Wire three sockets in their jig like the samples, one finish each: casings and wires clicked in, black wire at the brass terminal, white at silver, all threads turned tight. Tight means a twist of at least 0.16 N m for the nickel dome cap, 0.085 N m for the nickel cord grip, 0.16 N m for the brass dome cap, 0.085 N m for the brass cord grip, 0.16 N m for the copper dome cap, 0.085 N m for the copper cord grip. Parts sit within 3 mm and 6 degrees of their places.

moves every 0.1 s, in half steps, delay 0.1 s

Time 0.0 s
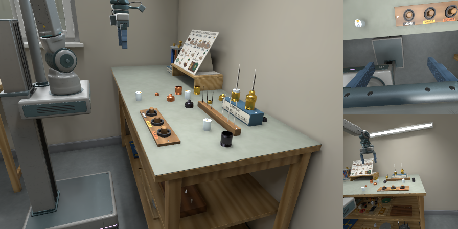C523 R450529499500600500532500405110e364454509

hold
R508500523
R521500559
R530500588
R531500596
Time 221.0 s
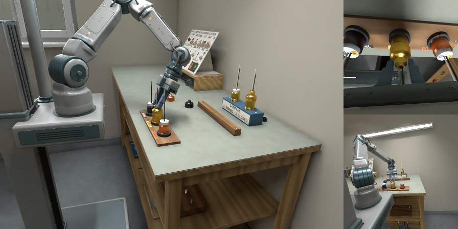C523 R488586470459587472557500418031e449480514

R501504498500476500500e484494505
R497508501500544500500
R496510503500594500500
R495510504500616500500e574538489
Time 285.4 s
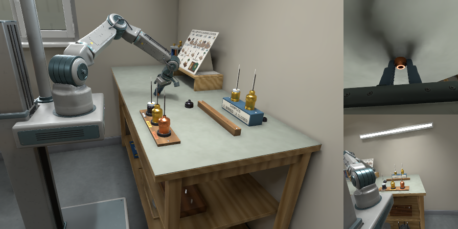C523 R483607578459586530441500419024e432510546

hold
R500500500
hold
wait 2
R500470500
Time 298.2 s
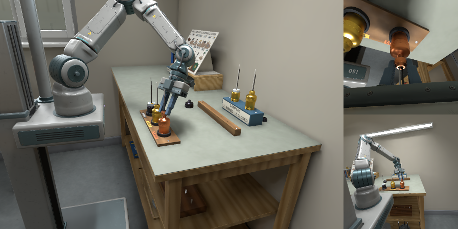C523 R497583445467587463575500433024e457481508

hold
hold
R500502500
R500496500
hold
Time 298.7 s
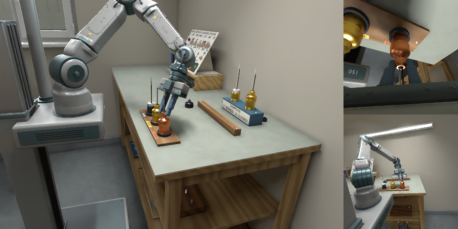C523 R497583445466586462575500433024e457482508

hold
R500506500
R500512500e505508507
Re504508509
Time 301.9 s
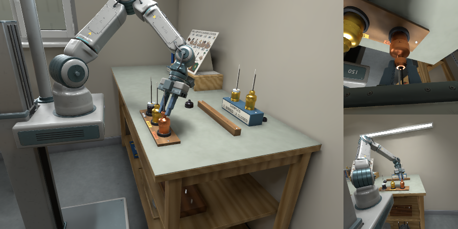C523 R496583445467587463575500433024e457481508

hold
hold
hold
R500506500
R500512500
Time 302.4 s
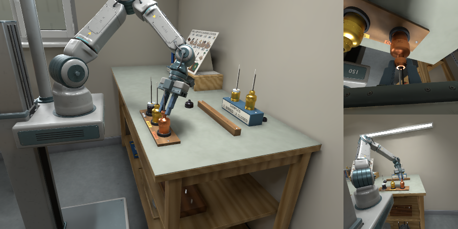C523 R496583445467587463575500433024e457481508

hold
hold
R501502498
R501496498
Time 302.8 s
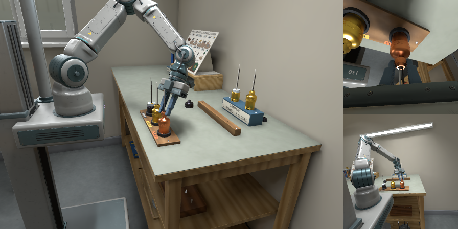C523 R496584445467586463575500433024e457482508

hold
hold
R500506500
R500512500
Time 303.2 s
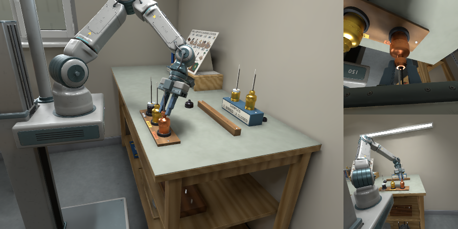C523 R497583445467587463575500433024e457481508

hold
hold
R500502500
R500496500
R501496498
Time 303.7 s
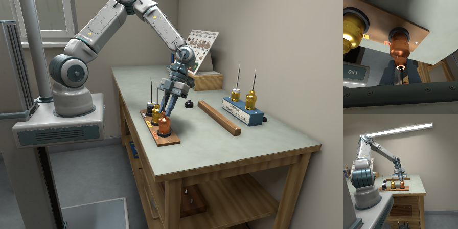C523 R497584445466587463575500433024e457482508

hold
hold
hold
hold
hold
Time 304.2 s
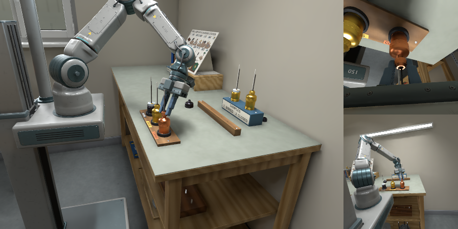C523 R497583444467587463575500433024e457481507

hold
R499500502
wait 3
R500506500
R500512500
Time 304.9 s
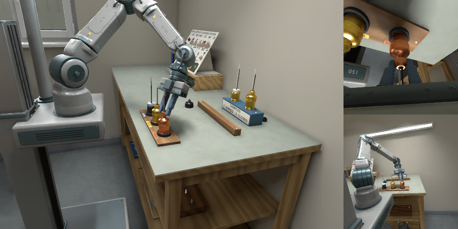C523 R497583445467587463575500433024e457481507

Re504510509
hold
hold
hold
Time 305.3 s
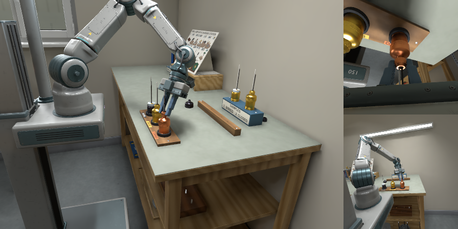C523 R497584445466586463575500433024e457482509

R500502500
R500496500
hold
R498498499
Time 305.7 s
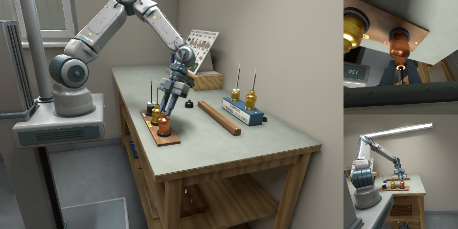C523 R497583445467587463575500434024e457482508

R498506499
R500510500
R500508500
hold
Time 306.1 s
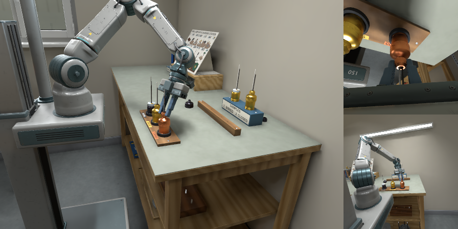C523 R496584445467587463575500433024e457482508

hold
hold
R500504500500524500500
R500508500500552500500
R500510500500584500500
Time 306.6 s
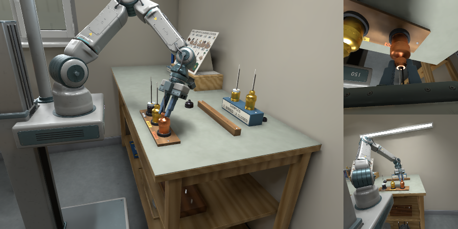C523 R496585445465587464571500430024e459483508

R499508502500604500500e566542470
R499510502500616500500e566542461
R501510503500618500500e558534456
R501510503500618500500e546524452
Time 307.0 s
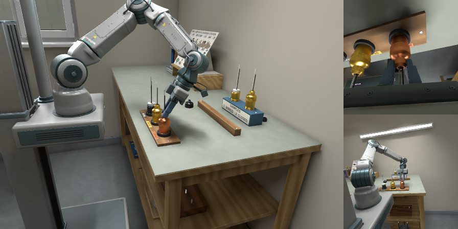C523 R496585446450587500501500400024e470490502

R503508504500618500500e535514455
R504508502499616502500e523506460
R504508502499616502500e512500468
R504508502499618502500e503494477
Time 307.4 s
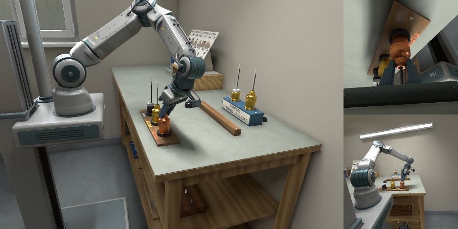C523 R496585446465586537428500431024e477493493

R504508500499616502500e497488489
R504508500499598502500e491488500
R503508499499574502500e490492506
R503508499499542502500
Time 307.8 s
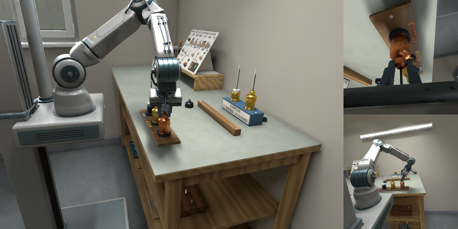C523 R497585446496586551400501491024e477490489

hold
hold
R500508500497462501510
R497508501497422501507e513516500
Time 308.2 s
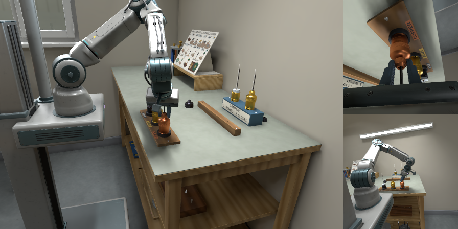C523 R497585446505586551400501509024e476490490

R496502500498392499500e512518507
R494498499498382499500
R495498497499376497500e497508528
R497500496500374500500
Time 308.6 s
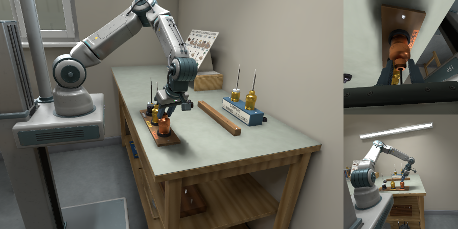C523 R496586446473587542416500446031e478492491

R497500496500374500500e475498546
R498500495500374500500
R498500495501374498500e450480555
R500500496501376498500
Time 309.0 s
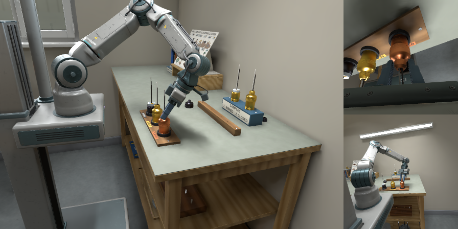C523 R496586446450587506489500401031e473492499

R502500496498386499500
R502500496498408499483e443468531
R501504498500474500500
R500508500500544500500
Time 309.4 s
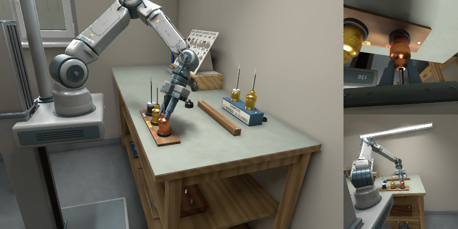C523 R496586445463587467566500425024e462485508

R498510504500596500500
R498512504500620500500e569544460
R498512504500630500500e567540452
R500512504499630502500e554530450
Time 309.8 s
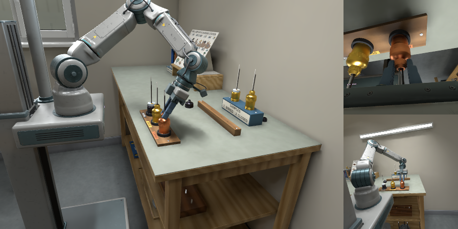C523 R496586445450587497507500400024e470490503

R500512504499630502500e540518451
R503512504499630502500e526510455
R503512504499630502500e514500465
R504512502499628502500e505494478
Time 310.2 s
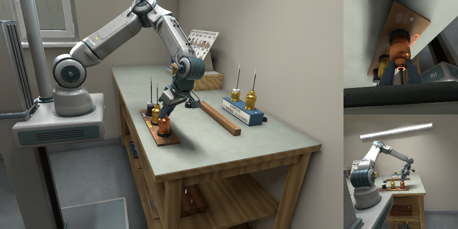C523 R496586446466587537427501432024e478493493

R505512503499622502500e498490492
R504510500499604502500e492492502
R502506501499532502500e498500504
R498502499499456502510
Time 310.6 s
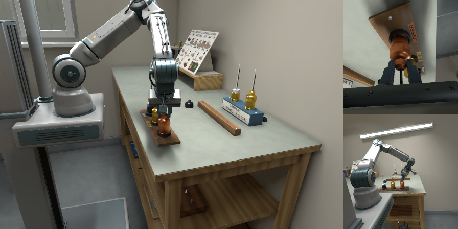C523 R497586447501586550400501500024e477490490

R496500498499402502506e511516506
R495498497500382500500
R496498498500376500500e498512529
R497498496498374499500
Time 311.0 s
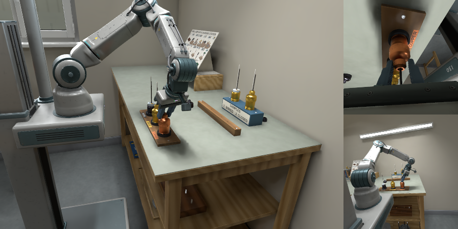C523 R496586446469587539422500437030e478492490

R498500495498374499500e476498549
R500500496501374498500
R500500496500374500500e453482554
R500500496500376500500
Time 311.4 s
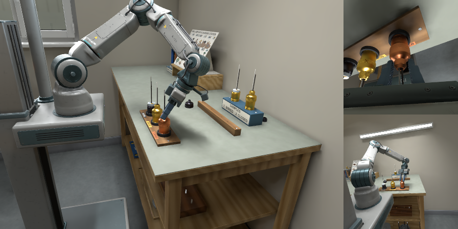C523 R496586445450587500500500400030e473492499

R502500496500386500500e435468545
R502502496500408500483
R499504497500474500500
R498508499500544500500
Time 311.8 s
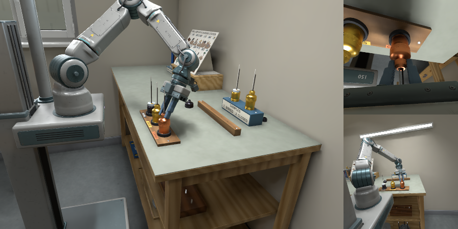C523 R496586445462587467566500425024e462486508

R497510501500598500500e562540474
R498510504500620500500e570546463
R498512504499628502500e564538453
R500512504499630502500e553528447
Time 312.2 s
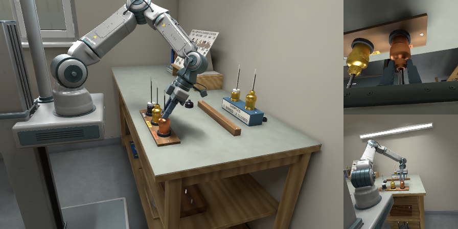C523 R496586445450587497507501400024e470490503

R500512504499630502500e540518451
R503512504499630502500e527510458
R503512504499630502500e516500466
R504512502499630502500e505494478
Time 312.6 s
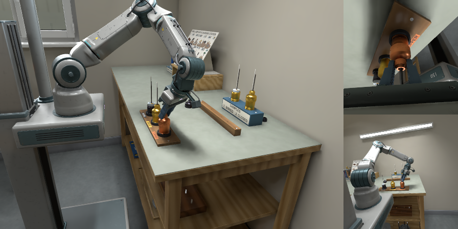C523 R496586446466587537427501431024e478493493

R504512502499624502500e496490491
R504510500500602504500e493492501
R502506501500532504500e499502502
R498502499499454502510
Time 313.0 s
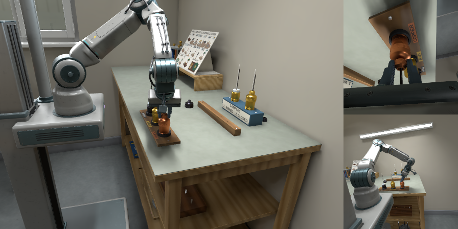C523 R497586447501586550400501500024e476490489

R496500498499402502507e512516507
R496498498500382500500
R496498498500376500500e498512529
R497498496498374499500
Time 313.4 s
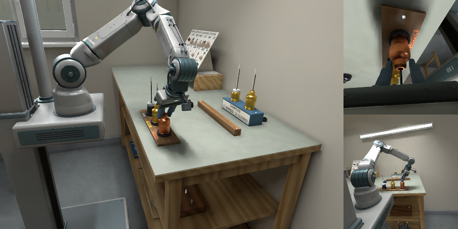C523 R496586446469587539422501437034e478492490

R498500495498374499500e476500549
R498500495500374500500
R498502495500376500500e453482554
R500500496500376500500
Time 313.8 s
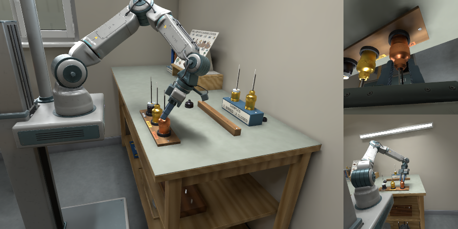C523 R496586445450587500500500400031e473492499

R502500496500386500500e435466545
R502500496500402500500
R502500496500440500500
R500500500500476500500
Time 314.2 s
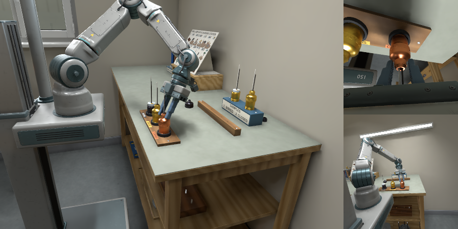C523 R496586445463587466568500427031e462485508

hold
hold
hold
R498504499501536498483
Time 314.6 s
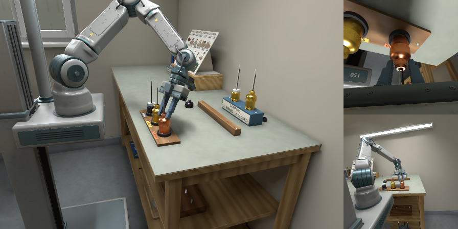C523 R496586445465587464571500430031e459484508

R497508501501572498500e549534485
R497508501500604500500e566544474
R498510504499618502500e568544462
R498510504499626502500e563536450
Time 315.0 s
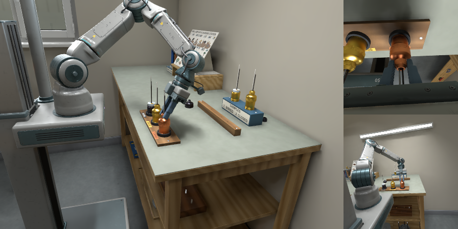C523 R496586445452587487527500404024e467489505

R500510504500628500500e551526448
R503510504500628500500e537516452
R503510504499628502500e525506457
R503510504499628502500e513498466
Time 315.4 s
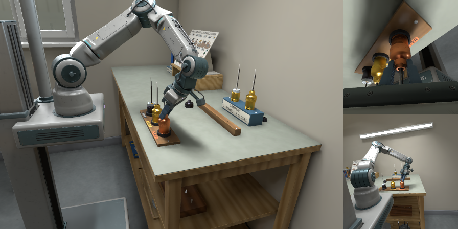C523 R496586446457587524452501412024e477493495

R505510503499626502500e502492479
R505510503499620502500e496490491
R504508500499600502500e490488502
R503504499499530502500e496498503
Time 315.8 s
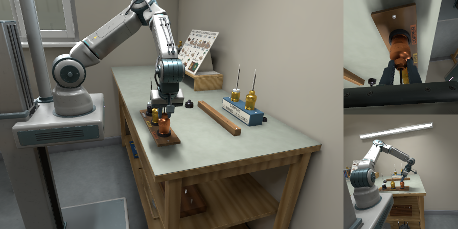C523 R497586447496586550401501489024e477491489

R498500499497454501510
R496498498497400501506e511516506
R495496497498380499500
R495498497500374500500e499512527
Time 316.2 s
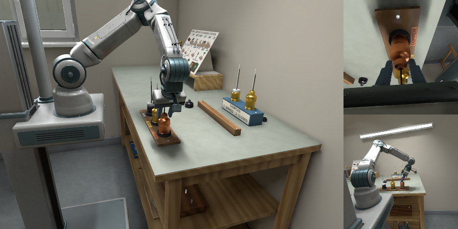C523 R497586446479587545410501456030e477491490

R497500496500374500500
R498500495498374499500e477500547
R500500496498374499500
R498500495498374499500e450480555
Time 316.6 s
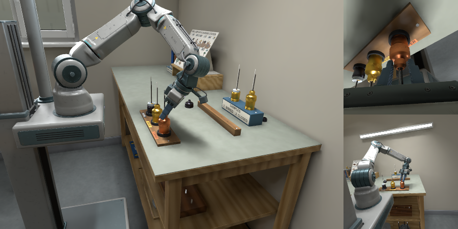C523 R496586445452587511477500403030e475492496

R500500496500376500500
R500500496500384500500e434466542
R502502496500408500483
R500504500500474500500
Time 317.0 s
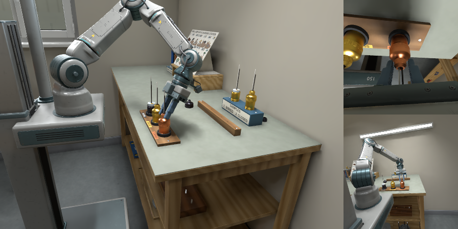C523 R496586445457587475550500413030e464487506

R500508500500546500500
R499510502500596500500e563540475
R498510504500620500500e570544463
R500510504500628500500e564538453
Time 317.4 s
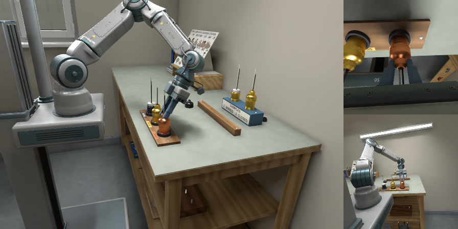C523 R496586445454587481538500408024e467488505

R502512505500630500500e552528446
R503512504500630500500e538518450
R504510505499630502500e528508456
R505510503499630502500e516500466
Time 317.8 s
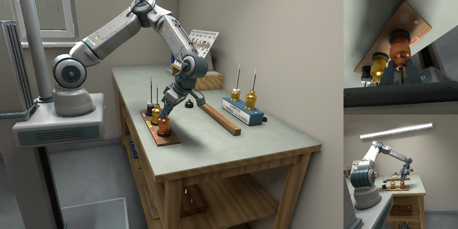C523 R496586446457587524453501412024e476493495

R505510503499628502500e506494476
R506510501499622502500e497492489
R504510500501602503500e491490500
R503506499499532502500e499500502
